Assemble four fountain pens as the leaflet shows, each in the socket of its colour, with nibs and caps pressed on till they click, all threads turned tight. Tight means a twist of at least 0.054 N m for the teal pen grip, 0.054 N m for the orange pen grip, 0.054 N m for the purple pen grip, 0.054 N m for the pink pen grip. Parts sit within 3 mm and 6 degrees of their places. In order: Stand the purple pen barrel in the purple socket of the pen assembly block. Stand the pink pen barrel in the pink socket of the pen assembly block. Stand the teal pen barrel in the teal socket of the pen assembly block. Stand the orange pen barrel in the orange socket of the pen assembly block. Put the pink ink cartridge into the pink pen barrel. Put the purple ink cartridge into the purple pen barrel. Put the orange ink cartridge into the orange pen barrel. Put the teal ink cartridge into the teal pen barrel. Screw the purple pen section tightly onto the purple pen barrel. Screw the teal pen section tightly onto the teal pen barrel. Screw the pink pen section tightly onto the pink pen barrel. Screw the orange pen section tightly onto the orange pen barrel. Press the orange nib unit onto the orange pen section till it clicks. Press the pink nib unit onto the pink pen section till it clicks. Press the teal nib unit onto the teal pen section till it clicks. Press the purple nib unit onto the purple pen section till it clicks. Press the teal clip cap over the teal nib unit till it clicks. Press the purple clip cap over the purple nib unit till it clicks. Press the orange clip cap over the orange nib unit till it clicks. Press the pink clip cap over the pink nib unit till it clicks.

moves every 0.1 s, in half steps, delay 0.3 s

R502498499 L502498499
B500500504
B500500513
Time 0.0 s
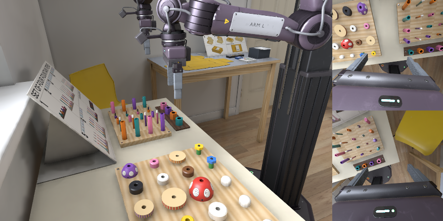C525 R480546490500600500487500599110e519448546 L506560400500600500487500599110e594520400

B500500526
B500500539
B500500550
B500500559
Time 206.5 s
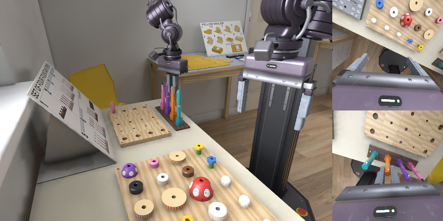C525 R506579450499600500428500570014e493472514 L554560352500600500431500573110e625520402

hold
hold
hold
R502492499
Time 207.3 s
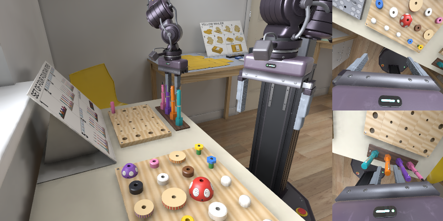C525 R506579450500600500428500569031e493471514 L554560352500600500431500573110e625520403

R423464516
R401488520
R395506521
R397518519
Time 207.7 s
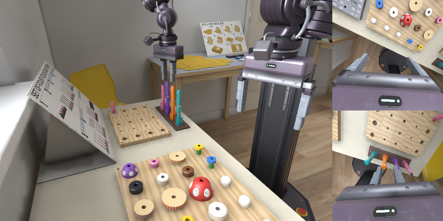C525 R501565451499600500428500569031e493464518 L554560352500600500431500573110e625520403

R399526520
R401532520e488512476
R403538521
R405546519
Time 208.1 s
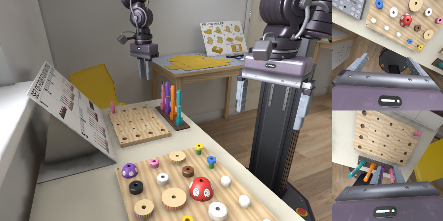C525 R477566456500600500428500570031e493461519 L553560352500600500431500573110e625520403

R414558518
R423564516
R447564512
R471560507
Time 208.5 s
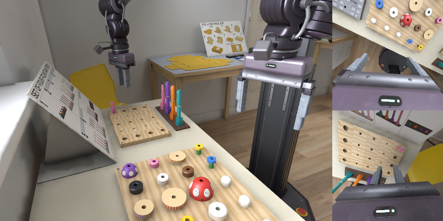C525 R455575460500600500428500569031e490466512 L554560352500600500431500573110e625520403

R491564504
R499564502
R504540501
hold
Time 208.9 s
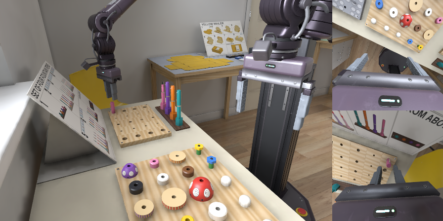C525 R442590463500600500428500569031e488475500 L553560352500600500431500573110e625520403

hold
hold
R504498501500500500469
hold
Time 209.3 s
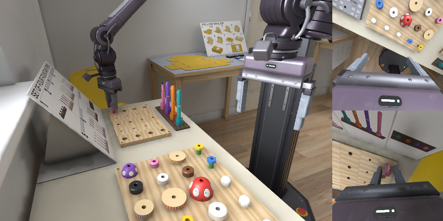C525 R442599463500600500428500569031e490481494 L554560352500600500431500573110e625520403

R502498499
hold
hold
hold
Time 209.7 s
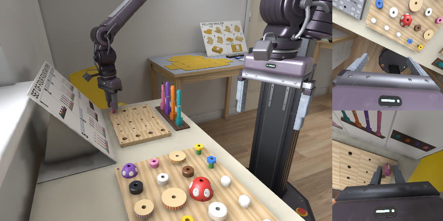C525 R442599463500600500428500569026e490481494 L554560352500600500431500573110e625520403

R504490501
R504462501
R506430502
R528414506e495444563
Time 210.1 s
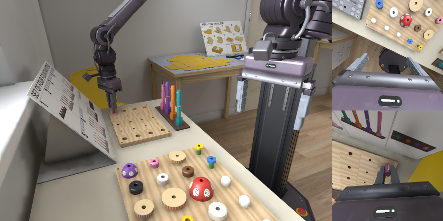C525 R442599463500600500428500569014e490481494 L554560352500600500431500573110e625520403

R551410512
R570416517
R582422519
R588430518
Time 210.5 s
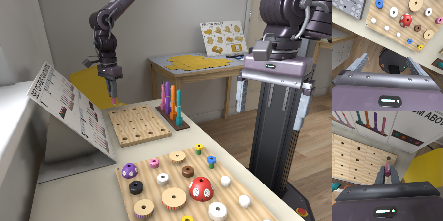C525 R445584464499600500428499569014e489472504 L554560352500600500431500573110e625520403

R594438522
R596442520
R598448521
R601458524
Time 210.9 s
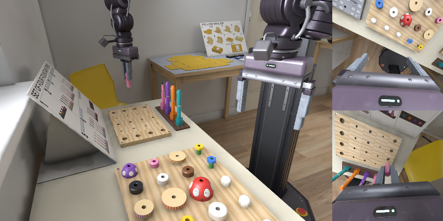C525 R463567468499600500428499569014e493459521 L554560352500600500431500573110e625520403

R601470524
R586502520
R567532514
R535534508
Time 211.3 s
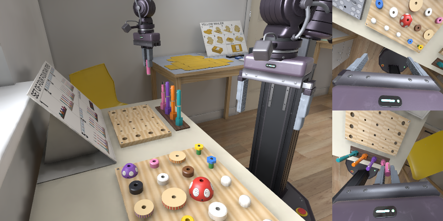C525 R484557474499600500428499570014e500446531 L554560352500600500431500573110e625520403

R512524501
R504512501
hold
R502498501
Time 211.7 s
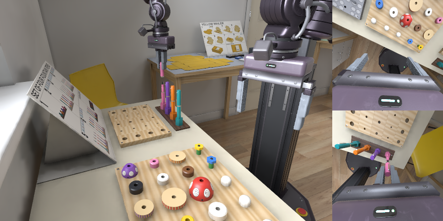C525 R496562476500600500428500570014e502444533 L554560352500600500431500573110e625520403

hold
R502502499
R502516499
R502532501
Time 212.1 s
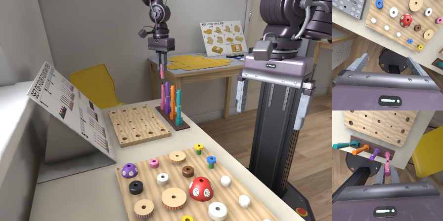C525 R496563476500600500428500570014e502445533 L554560352500600500431500573110e625520403

R502540501
R502544501
R502546501
R504544501
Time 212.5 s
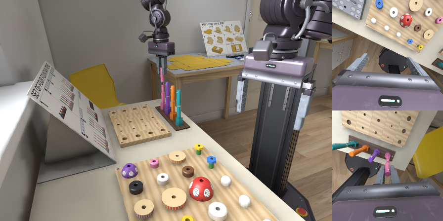C525 R496568476500600500428500569014e500447532 L554560352500600500431500573110e625520403

R502536499
R502528501
R504518501
hold
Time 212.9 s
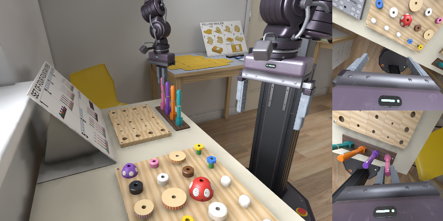C525 R496579476500600500428500569014e498454529 L554560352500600500431500573110e625520403

hold
R501518502
R501516502
R503508503
